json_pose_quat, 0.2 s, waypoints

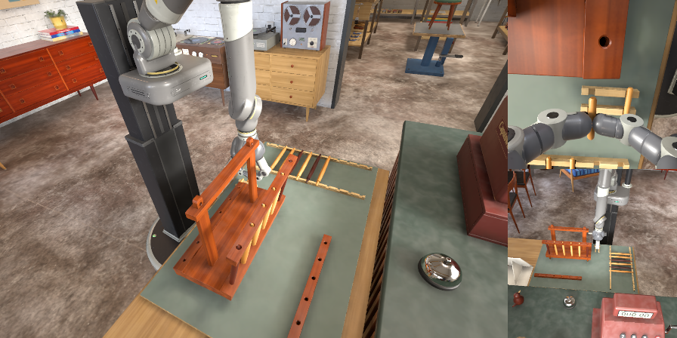R 425 -13 873, 1 0 -100, -99 -13 0, 0, tips 0 -13 158, 30 103 173, 0 10 160, -30 100 174. Base. Camera 856 -586 1500, -45 63 -64, 83 55 -5
{"arm": {"position": [0.425, -0.013, 0.873], "rotation": [0.000, -0.752, 0.659, -0.003], "gripper": 0.000, "thumb": [0.000, -0.013, 0.158], "index": [0.030, 0.103, 0.173], "middle": [0.000, 0.010, 0.160], "ring": [-0.030, 0.100, 0.174]}, "base": [0.000, 0.000, 0.000]}

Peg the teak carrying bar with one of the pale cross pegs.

{"arm": {"position": [0.415, -0.025, 0.920], "rotation": [-0.013, -0.783, 0.622, 0.000], "thumb": [0.000, -0.009, 0.156], "index": [0.030, 0.108, 0.170], "middle": [0.000, 0.003, 0.156], "ring": [-0.030, 0.094, 0.176]}}
